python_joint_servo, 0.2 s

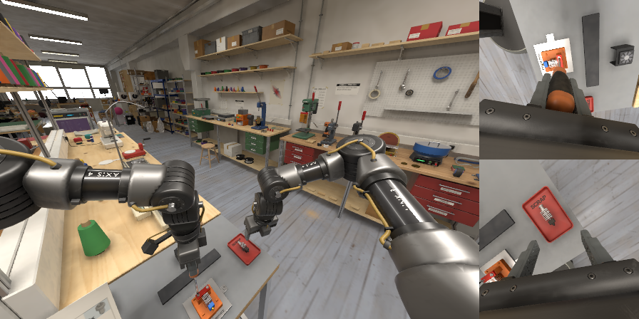R joints 107 37 -119 115 -63 -13 -14, 541 -263 147, 31 0 -95, 0 -100 0, 70. L joints 112 -3 -106 98 -70 19 99, 461 -17 214, 0 0 -100, 100 -3 0, 29. Torso joints 842. Base. Camera 136 -34 673, 85 -33 -40, -36 -93 0
right.servo_j([1.872, 0.642, -2.076, 2.008, -1.108, -0.218, -0.250])
right.gripper.move(0.070)
left.servo_j([1.956, -0.048, -1.854, 1.709, -1.221, 0.339, 1.736])
left.gripper.move(0.029)
torso.move(0.842)
base.move(0.000, 0.000, 0.000)

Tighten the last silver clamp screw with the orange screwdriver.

right.servo_j([1.873, 0.642, -2.076, 2.009, -1.108, -0.218, -0.250])
left.servo_j([1.956, -0.050, -1.855, 1.707, -1.220, 0.342, 2.232])
left.gripper.move(0.000)
